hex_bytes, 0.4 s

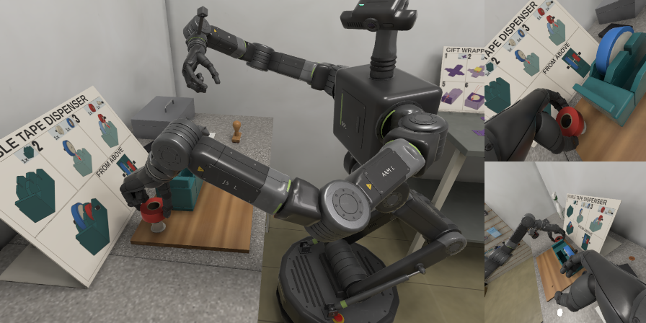R -95 265 855, 63 58 -51, -72 20 -67, 35, tips 15 22 125, 24 72 126, 6 72 125, -10 40 66, -21 39 60. L -198 437 495, -1 100 -1, 90 0 -43, 54, tips 15 -10 125, 24 -79 125, 6 -79 126, -10 -43 56, -22 -42 51. Base. Camera 513, 0 53 85, 100 -1 0

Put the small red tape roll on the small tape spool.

800800800800800800A168008008008008008008008008008008008008008008007FC810949800800800987800800800800800800800800800800800800800800800800800800
